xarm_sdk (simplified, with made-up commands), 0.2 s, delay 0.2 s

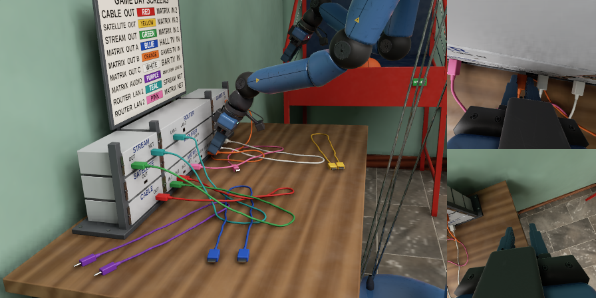R 483 -421 253, 57 -10 -82, -17 -99 0, 32. L 620 56 41, 51 1 -86, 1 -100 -1, 19. Base. Camera 168 1279 446, 31 -90 -30, -95 -31 -6
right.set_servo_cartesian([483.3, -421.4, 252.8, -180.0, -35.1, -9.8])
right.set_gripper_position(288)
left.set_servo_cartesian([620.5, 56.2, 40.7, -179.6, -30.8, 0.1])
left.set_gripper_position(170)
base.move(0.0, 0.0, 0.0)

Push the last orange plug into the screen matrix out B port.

right.set_servo_cartesian([484.0, -421.3, 252.4, -180.0, -35.1, -9.8])
left.set_servo_cartesian([631.7, 56.1, 40.6, -179.6, -30.9, 0.1])
left.set_gripper_position(0)
base.move(-0.1, -0.1, 0.0)
